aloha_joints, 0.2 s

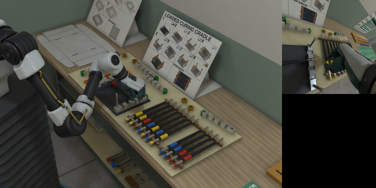R joints 0 30 117 -4 -98 66, 388 -430 92, 0 0 -100, 47 -88 0, 7, tips 15 31 125, 15 62 126, 7 44 74, -10 40 66, -21 39 59. Torso joints 348. Base. Camera -809 -1145 1138, 70 40 -59, 50 -87 0
[-0.007, 0.524, 2.042, -0.066, -1.712, 1.161, 0.07, 0.015, 0.031, 0.125, 0.015, 0.062, 0.126, 0.007, 0.044, 0.074, -0.010, 0.040, 0.066, -0.021, 0.039, 0.059, 0.348, 0.000, 0.000, 0.000]

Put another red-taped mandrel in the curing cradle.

[-0.059, 0.669, 2.030, 0.034, -1.758, 1.389, 0.07, 0.015, 0.031, 0.125, 0.015, 0.062, 0.126, 0.006, 0.043, 0.074, -0.010, 0.040, 0.066, -0.021, 0.039, 0.059, 0.348, 0.000, 0.000, 0.000]
